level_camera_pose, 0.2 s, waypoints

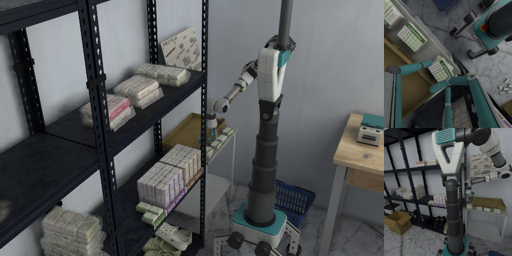R 110 1365 2201, 1 100 0, -16 0 -99, 77, tips 0 -49 199, -31 -18 157, -43 25 199. Base. Camera 2117, 0 49 87, 100 0 0
R528841800501600500484500401077t500500500i500500500m500500500 B500500500

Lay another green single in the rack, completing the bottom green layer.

R527847800m501500500 B500499500
